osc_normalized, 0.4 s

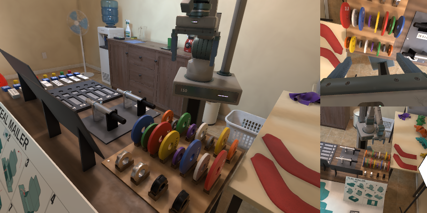R 484 -37 348, -1 3 -100, -19 -98 -3, 110. Base. Camera 1057 -20 471, -87 -16 -47, -22 97 7

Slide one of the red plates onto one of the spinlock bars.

[0.255, -0.295, -0.616, -0.020, 0.017, -0.283, -1.00, 0.000, 0.000, 0.000]
